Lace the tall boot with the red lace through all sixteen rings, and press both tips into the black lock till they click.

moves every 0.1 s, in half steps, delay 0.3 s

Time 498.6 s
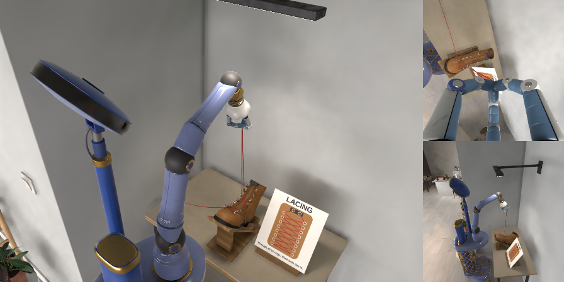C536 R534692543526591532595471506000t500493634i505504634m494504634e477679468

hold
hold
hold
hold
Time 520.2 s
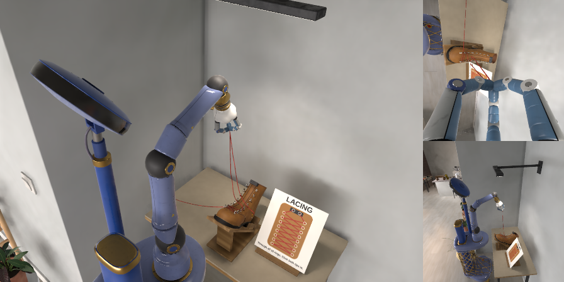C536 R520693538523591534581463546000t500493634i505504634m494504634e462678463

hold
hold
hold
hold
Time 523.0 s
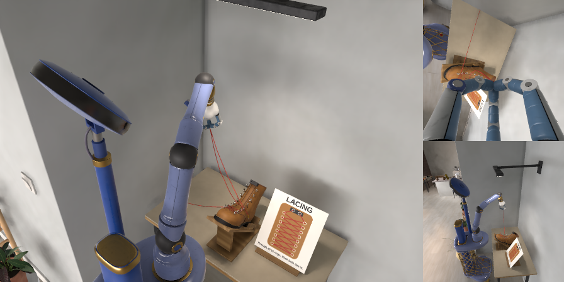C536 R497712570508597524572477565000t500493634i505504634m494504634e483682480

R478520519
R495506506499498502500
hold
hold
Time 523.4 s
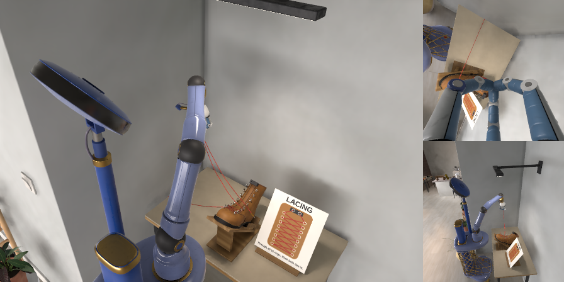C536 R489720578505598521569482570000t500493634i505504634m494504634e486685488

hold
hold
R501498498
hold
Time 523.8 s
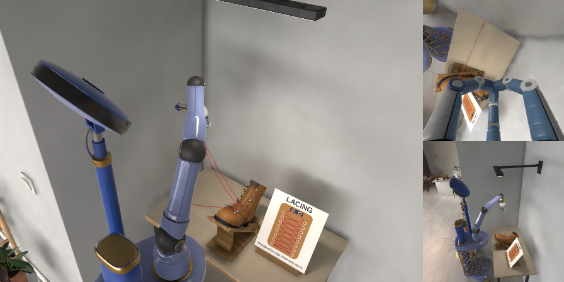C536 R489721579504598521569482571000t500493634i505504634m494504634e486685489

hold
hold
hold
hold
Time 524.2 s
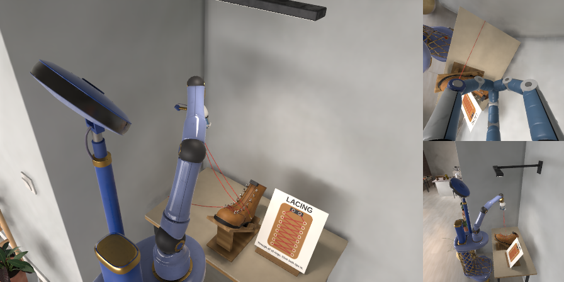C536 R489720578504598521569482571000t500493634i505504634m494504634e486685489

hold
hold
hold
hold
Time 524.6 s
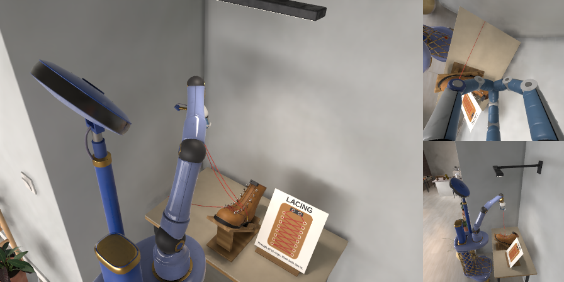C536 R489720578504598521569482571000t500493634i505504634m494504634e486685489

hold
hold
hold
hold
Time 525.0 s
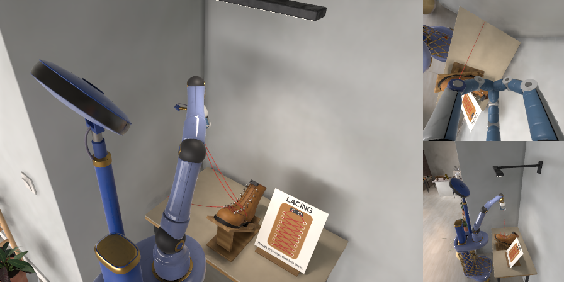C536 R489720578504598521569482571000t500493634i505504634m494504634e486685489

hold
hold
hold
hold
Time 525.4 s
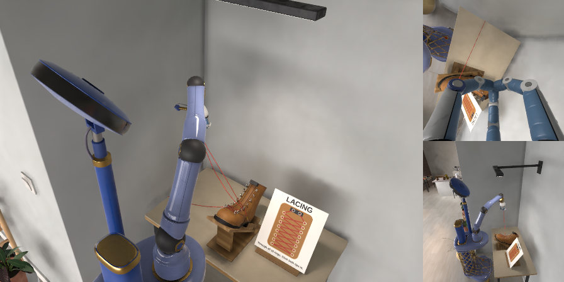C536 R489720578504598521569482571000t500493634i505504634m494504634e486685489

hold
hold
hold
hold
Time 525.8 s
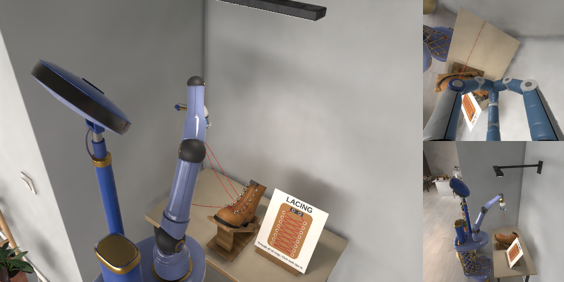C536 R489720578504598521569482571000t500493634i505504634m494504634e486685489

hold
hold
hold
hold
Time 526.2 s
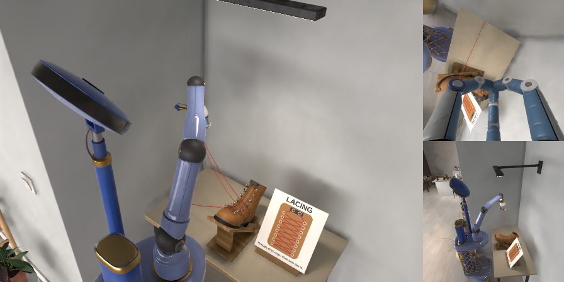C536 R489720578504598521569482571000t500493634i505504634m494504634e486685489

hold
hold
hold
hold
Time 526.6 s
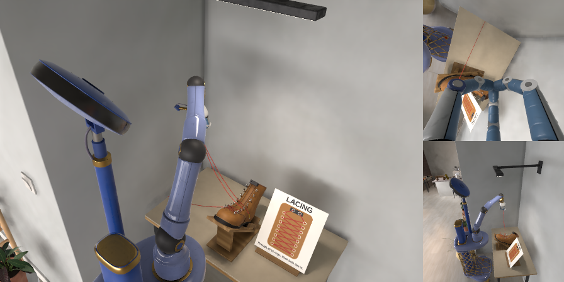C536 R489720578504598521569482571000t500493634i505504634m494504634e486685489

hold
hold
hold
hold
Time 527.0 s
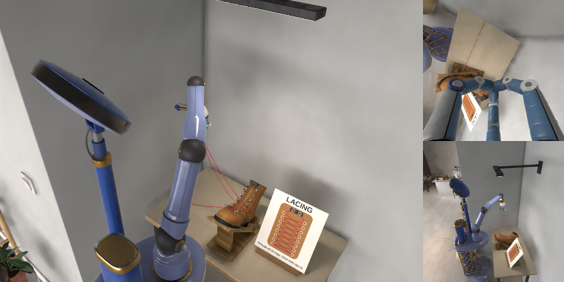C536 R489720578504598521569482571000t500493634i505504634m494504634e486685489

hold
hold
R501516518500498500500
R499536537500496500500
